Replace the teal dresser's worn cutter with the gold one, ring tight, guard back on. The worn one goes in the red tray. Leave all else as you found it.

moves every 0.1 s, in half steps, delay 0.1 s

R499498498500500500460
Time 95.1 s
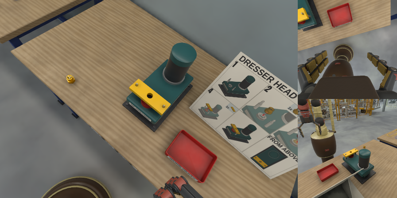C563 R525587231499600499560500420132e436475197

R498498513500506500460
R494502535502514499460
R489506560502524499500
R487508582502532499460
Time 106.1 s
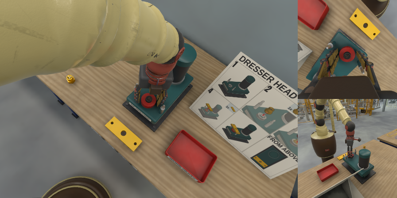C563 R515637316500600500400500498067e464504249

hold
R498498496500500500494
R499498498
hold
hold
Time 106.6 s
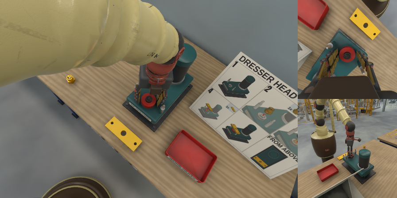C563 R515638316500600500400500498067e464504249

hold
hold
R500496496500500500482
hold
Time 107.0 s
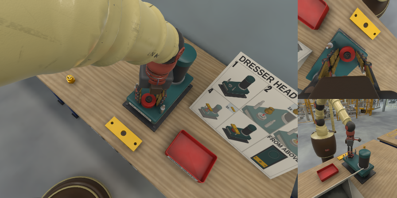C563 R515638316500600500400500498060e464504249

hold
R499496498
hold
hold
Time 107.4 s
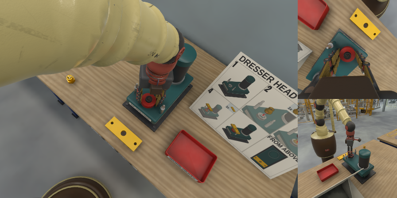C563 R515637316500600499400500498054e464504249

R499496498502498499500
R499496498502494499500
R499496498500468500500
R499496498500426500500
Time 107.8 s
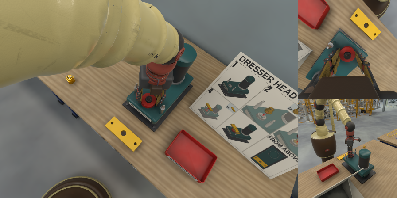C563 R515637316500600500400500494054e464504249

R498496496500398500500
R498496496500386500500
R498496496500386500500
R498496496499386498500
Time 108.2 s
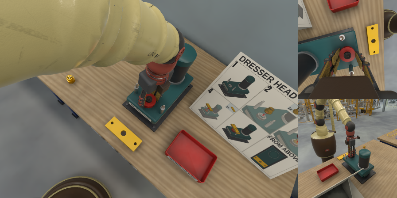C563 R515637316500600500429500430053e464504249

R498496496499388498500
R498496496499388498500
R500496496500388500500
R500496496500386500500
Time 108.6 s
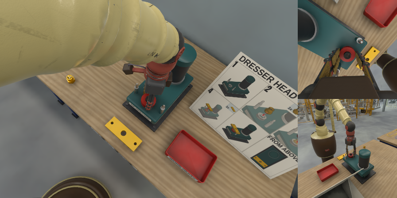C563 R515637316500600500502500400053e464504249

R500496496500386500500
R499496498500388500500
R499496498501388497500
R499496498501388497500
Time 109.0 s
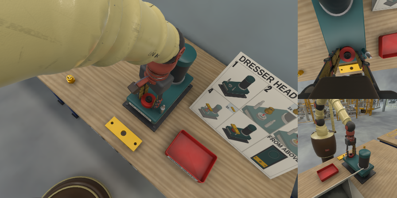C563 R515637316500600500574500432053e464504249

R499496498499388498500
R499496498499386498500
R499496498499386498500
R499496498499388498500
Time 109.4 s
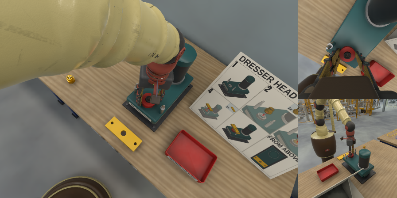C563 R515637316499600500598501518053e464504249

R499496498499388498500
R499496498501388497500
R498496496501386497500
R498496496501386497500
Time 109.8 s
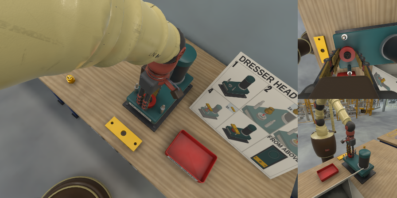C563 R515637316499600500563501577053e464504249

R498496496501388497500
R498496496501388497500
R498496496501388497500
R498496496502388499500
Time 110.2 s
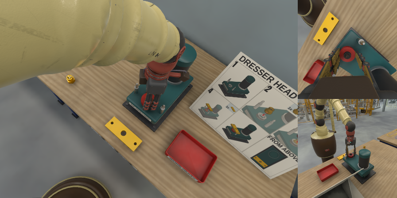C563 R515637316500600499487501599053e464504249

R498496496502408499515
R498496496502448499509
hold
R498496496502502499500
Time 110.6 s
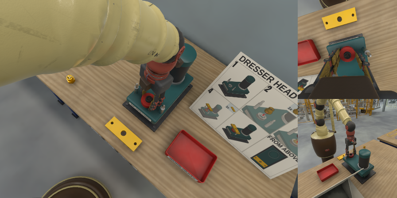C563 R515637316500600499438501579054e464504249

R501496497502530499500
R501496497500568500500
R501496497501596502500
R499496498501604502500
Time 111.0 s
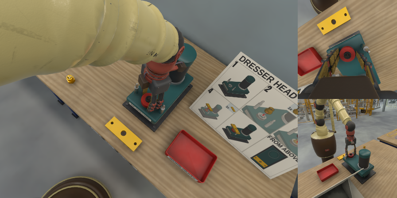C563 R515637316500600499466501594062e463504249

R500496496502606499500
R500498496500606500500
R498498496500606500500
R499498498501606502500
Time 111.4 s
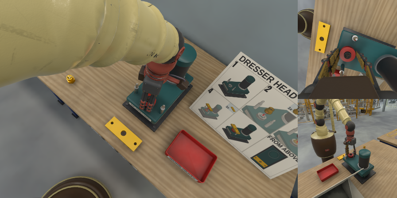C563 R515637316500600500541500591062e463504249

R499496498500606500500
R501496497500606500500
R501496497500604500500
R500496496503604501500
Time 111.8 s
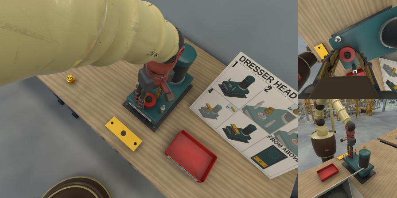C563 R515637316500600500593500538062e463504249

R498496496503606501500
R498496496500606500500
R499496498498606501500
R499496498501606502500
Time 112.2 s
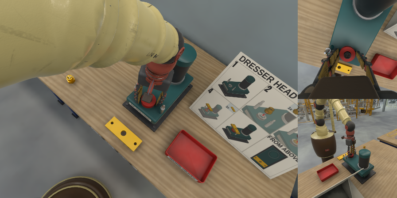C563 R515637316500600500593500463062e463504249

R501498497501606502500
R500496496500606500500
R500496496500604500500
R498496496502604499500
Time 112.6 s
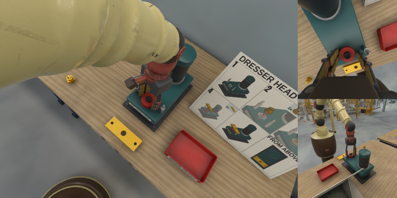C563 R515637316500600499533499406062e463504249

R498498496503606501500
R499496498501606502500
R501496497501606502500
R501496497500606500500
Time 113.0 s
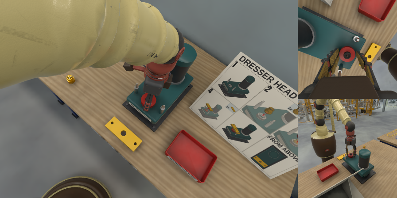C563 R515637316500600500467500405062e464504249

R498496496500584500482
R498496496500548500500
R499496498500518500500
hold
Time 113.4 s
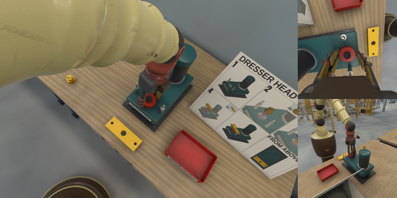C563 R515637316500600500426500433061e463504249

hold
R498496496502500499500
hold
hold
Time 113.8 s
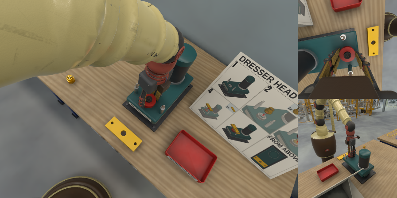C563 R515637316500600500425500434054e463504249

hold
R498496496500496500500
R498496496500486500500
R498496496500450500500
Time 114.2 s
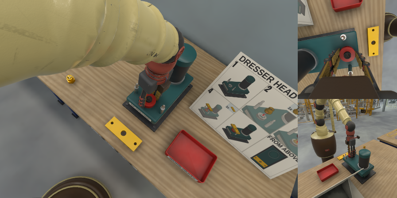C563 R515637316500600500427500432053e463504249

R498496496500416500500
R498496496500398500500
R498496496500394500500
R498496496500394500500
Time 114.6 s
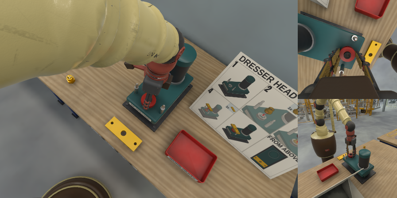C563 R515637316500600500477500403053e463504249

R498496496499394498500
R498496496499394498500
R499496498499394498500
R499496498497394499500
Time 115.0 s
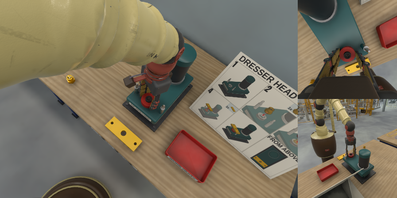C563 R515637316500600500559500419053e463504248

R499496498499394498500
R499496498499394498500
R499496498499394498500
R499496498499394498500
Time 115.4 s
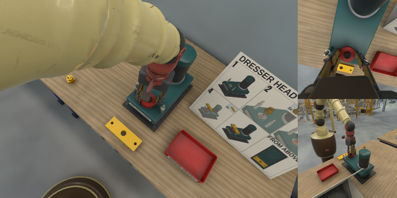C563 R515637316499600500596501473053e464504249

R499496498499394498500
R498496496501394497500
R498496496501394497500
R498496496501396497500
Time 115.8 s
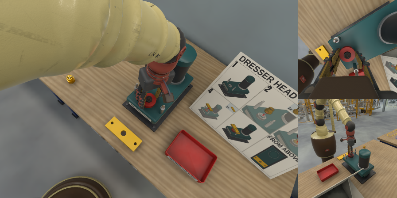C563 R515637316499600499588501547053e464504249

R498496496501394497500
R498496496502394499500
R498496496502394499500
R498496496502394499500
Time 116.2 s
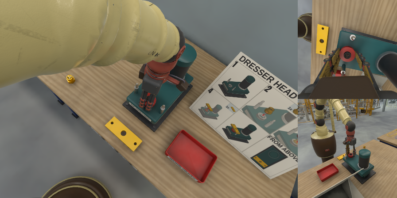C563 R515637316500600499531501595053e463504249

R498496496502394499500
R498496496502394499500
R498496496502400499514
R498496496500432500508
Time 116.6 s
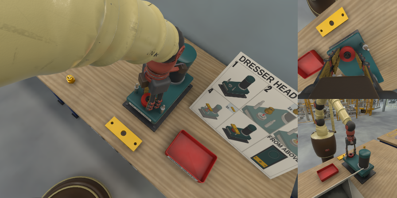C563 R515637316500600500449501586053e463504249

R498496496500468500500
R498496496500496500500
R501496497503514501500
R501496497503548501500
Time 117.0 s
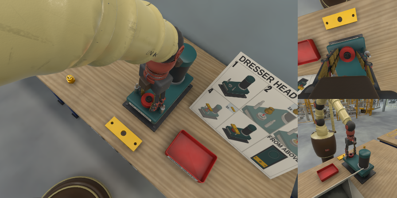C563 R515637316500600499439501580067e463504249

R501496497500584500500
R499496498500602500500
R499498498500606500500
R498498496501606502500
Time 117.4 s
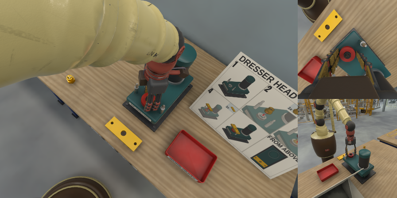C563 R515637316500600500494500600061e463504249

R500496496501606502500
R501496497500606500500
R501496497500606500500
R499496498500606500500
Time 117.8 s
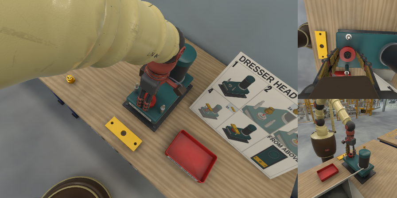C563 R515637316500600500572500569062e463504249

R498496496500606500500
R498496496500604500500
R501496497502604499500
R501496497503606501500
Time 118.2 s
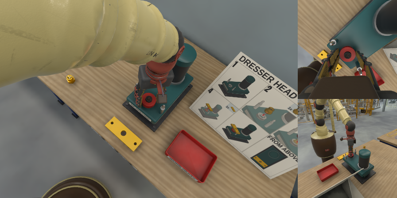C563 R515637316500600500600500501062e463504249

R498498496501606502500
R498498496501606502500
R499496498500606500500
R501496497500606500500
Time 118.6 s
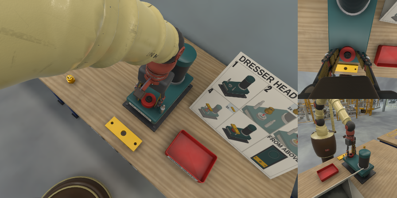C563 R515637316500600500579500438062e463504249

R500496496501604502500
R500496496501604502500
R498496496500606500500
R499496498500606500500
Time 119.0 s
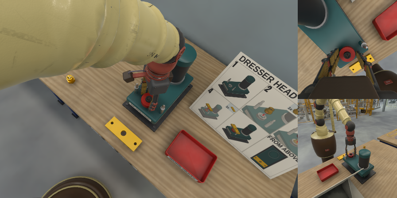C563 R515637316500600500505500400062e463504249

R499498498500606500500
R501496497503606501500
R498496496503600501482
R498496496500568500500
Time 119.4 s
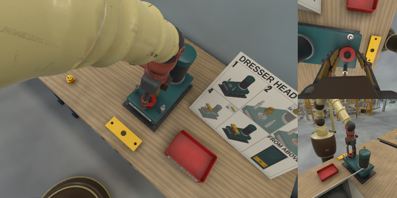C563 R515637316500600500442500419062e463504249

R498496496500532500500
Re511502512
hold
hold
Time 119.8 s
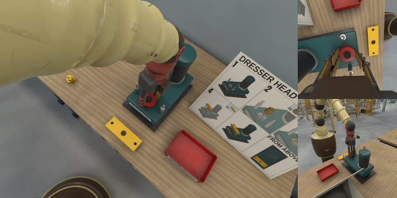C563 R515637316500600500425500434054e463504249

R500496496500500500500
hold
hold
R501496497500496500500
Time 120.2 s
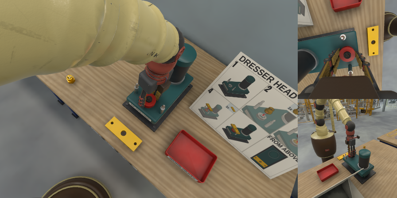C563 R515637316500600500425500434054e463504249

R501496497500484500500
R501496497500450500500
R501496497500416500500
R501496497499398498500
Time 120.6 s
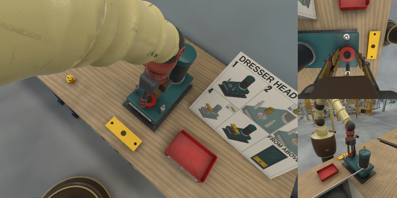C563 R515637316500600500443500418054e464504249

R499496498499394498500
R499496498499394498500
R501496497500394500500
R501496497499394498500
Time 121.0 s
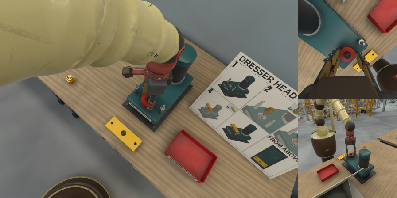C563 R515637316500600500525500403054e464504249

R499496498499394498500
R499496498499396498500
R499496498499394498500
R499496498499394498500
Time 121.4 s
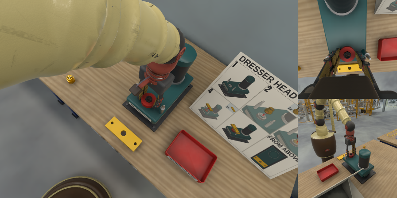C563 R515637316500600500579501439054e464504249

R499496498499394498500
R499496498499394498500
R499496498501394497500
R499496498501394497500
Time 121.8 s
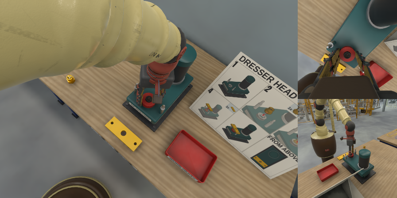C563 R515637316499600500599501511054e464504249

R498496496501394497500
R498496496501394497500
R498496496501394497500
R498496496501394497500
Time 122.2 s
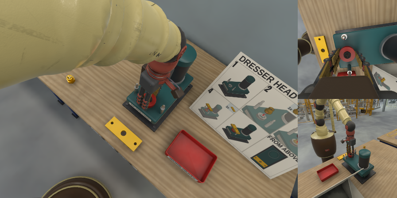C563 R515637316499600499564501577054e464504249

R498496496502394499500
R498496496502394499500
R498496496502394499500
R498496496502394499500
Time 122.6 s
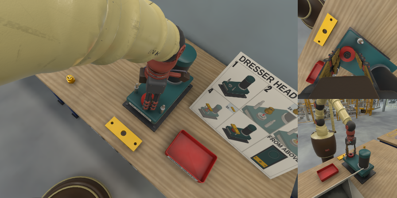C563 R515637316500600499484501599054e463504249

R498496496502402499514
R498496496502434499508
R498496496503468501500
R498496496501494502500
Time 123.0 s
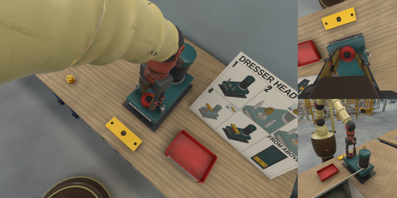C563 R515637316500600500438501579054e463504249

R498496496500512500500
R501496497502550499500
R501496497503584501500
R501496497501602502500
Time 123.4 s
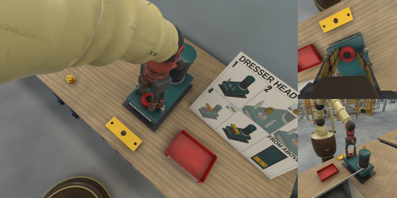C563 R515636316500600500458500591062e463504249

R501496497500606500500
R499498498500606500500
R498498496500606500500
R498496496501606502500
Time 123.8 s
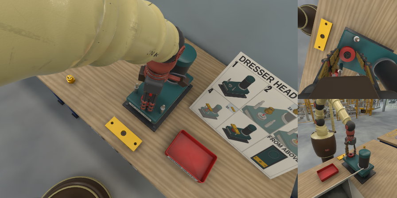C563 R515637316500600500541500591062e463504249

R501496497501606502500
R501496497500606500500
R501496497500606500500
R498496496500606500500
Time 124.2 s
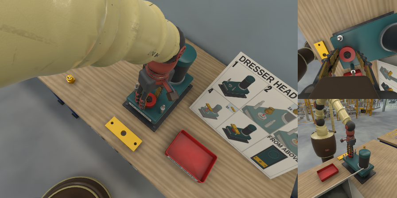C563 R515637316500600500589500546062e463504249

R498496496500604500500
R498496496500604500500
R499496498502606499500
R501498497503606501500
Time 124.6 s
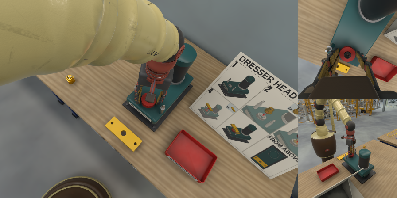C563 R515636316500600499596500472062e463504249

R500498496501606502500
R500496496501606502500
R499496498500606500500
R499496498500604500500
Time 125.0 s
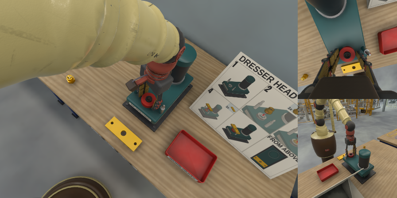C563 R515637316500600500550500413062e463504249

R498496496500604500500
R498496496501606502500
R498496496503606501500
R501496497502606499500
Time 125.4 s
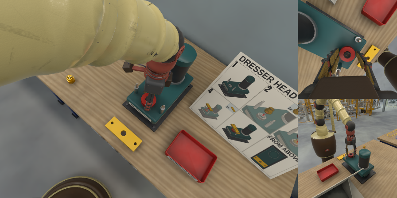C563 R515637316500600500476500403062e463504249

R501496497500600500482
R499496498501568502500
R499498498500532500500
Re506500511
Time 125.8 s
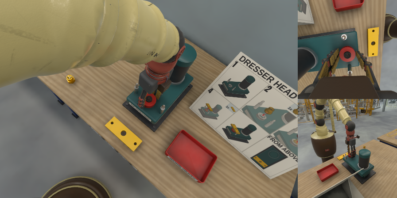C563 R515637316500600500426500433062e463504249

R498496496500502500500
hold
hold
hold
